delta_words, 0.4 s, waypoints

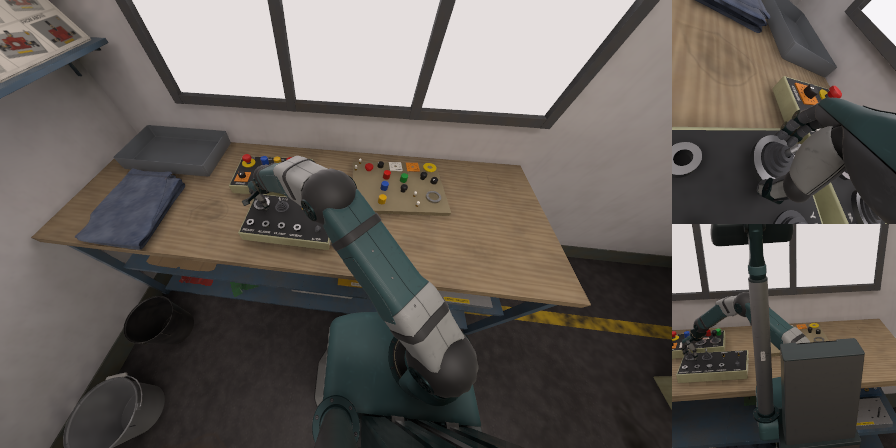R -296 682 577, -2 100 -1, -62 0 78, 53, tips 14 11 124, 24 79 126, 6 78 125. Base. Camera 748, 0 82 57, 100 0 0

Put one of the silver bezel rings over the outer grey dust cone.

R left 1 up 5 near 1 tipaway 0 open 5t500497500i500503500m500504500 B500500500
